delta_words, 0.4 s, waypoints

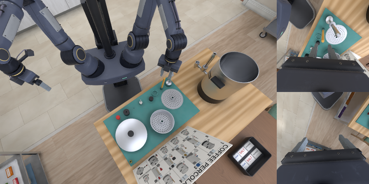R -514 579 304, 0 100 0, 91 0 -41, 110. L 134 676 401, -8 99 -15, 89 0 -46, 33. Base. Camera 872, -3 91 40, 100 3 0

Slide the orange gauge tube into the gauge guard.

R right 0 L right 1 down 31 away 2 ccw 1
